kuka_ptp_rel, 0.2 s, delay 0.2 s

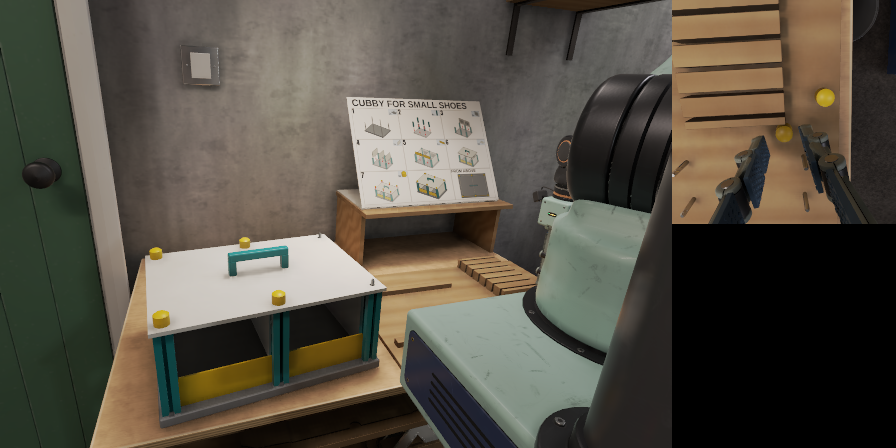R joints 70 66 42 81 -50 53 -25, 442 -410 65, 0 0 -100, 19 -98 0, 36. Torso joints 402. Base. Camera -166 328 453, 89 -32 -33, -32 -95 4

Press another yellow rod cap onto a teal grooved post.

; hold
